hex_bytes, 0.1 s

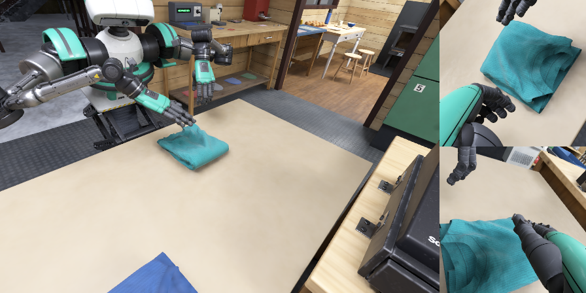R -156 411 647, 5 99 13, 100 -5 3, 28, tips 55 104 74, 26 141 100, 4 153 102, -17 145 98, -40 123 85. L -59 396 858, -15 97 20, -35 -24 91, 75, tips 15 -2 124, 21 -92 125, 4 -92 125, -13 -92 122, -28 -94 108. Base. Camera 1331, 6 61 79, 100 -9 0

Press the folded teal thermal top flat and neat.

7E287A8467AE80E783B51800800800800800800800800800800800800800800800800800800800800800395800800800800800800800800800800800800800800800800800800
